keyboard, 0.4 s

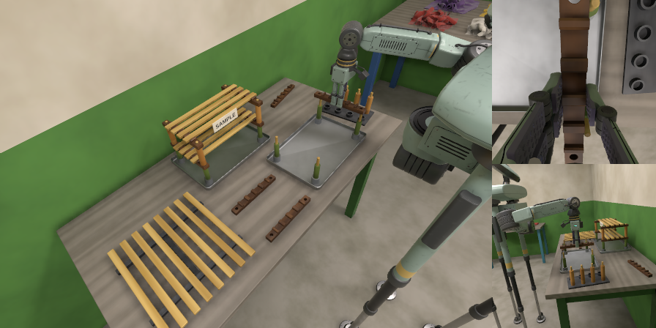R 304 623 896, 0 100 0, 68 0 73, 23. Base. Camera 1552, -7 73 68, 100 10 0

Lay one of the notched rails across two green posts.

> d12 f14 w14 x23
